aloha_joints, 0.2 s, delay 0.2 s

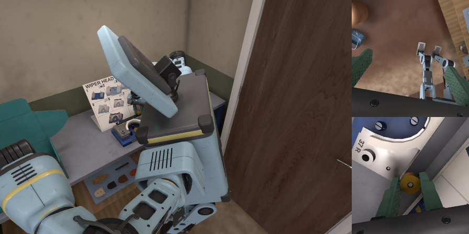R joints 81 93 -75 139 82 -81 -42, 281 -386 955, 0 1 -100, 100 -3 0, 28. L joints -4 123 39 114 123 -88 41, 385 340 1185, 0 0 -100, 0 -100 0, 110. Torso joints 472. Base. Camera 31 620 1770, 1 -77 -64, -100 -4 3
[-0.075, 2.148, 0.673, 1.988, 2.141, -1.541, 0.708, 1.00, 1.407, 1.631, -1.306, 2.427, 1.432, -1.408, -0.725, 0.26, 0.472, 0.000, 0.000, 0.000]

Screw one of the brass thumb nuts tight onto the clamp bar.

[-0.077, 2.145, 0.675, 1.989, 2.139, -1.542, 0.710, 1.00, 1.510, 1.630, -1.409, 2.430, 1.426, -1.415, 0.202, 0.00, 0.472, 0.000, 0.000, 0.000]
